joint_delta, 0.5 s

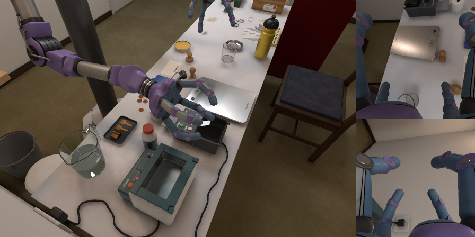R joints 19 23 77 -28 -16 109, 834 -526 1006, 96 -28 -3, -20 -76 62, 87, tips 0 -53 179, 53 0 179, 0 53 179, -53 0 179. L joints 35 -4 82 80 -112 93, 725 28 1023, 28 -74 -62, -78 -55 30, 195, tips 0 110 179, 110 0 179, 0 -110 179, -110 0 179. Camera 892 -918 1473, -21 60 -77, 94 33 1

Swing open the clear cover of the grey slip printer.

R511426564656228568499t500500500i500500500m500500500r500500500
